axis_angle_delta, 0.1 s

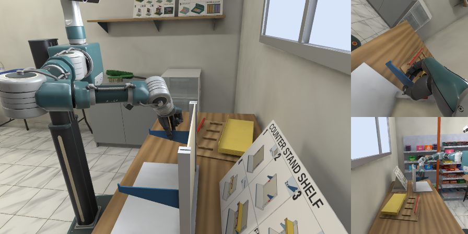R 440 -312 173, 19 -2 -98, 15 99 1, 19, tips 15 30 124, 24 64 126, 7 64 125, -10 40 66, -22 39 60. Base. Camera 432 -1005 541, 3 92 -40, 100 -5 -3

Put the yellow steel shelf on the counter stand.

position: -0.1 0.0 1.7; gripper: 2.0; thumb: 0.0 0.0 0.1; index: 0.0 0.0 0.0; middle: 0.0 0.0 0.0; ring: 0.0 0.1 -0.1; little: 0.0 0.0 0.0
base: 0.0 0.0 0.0
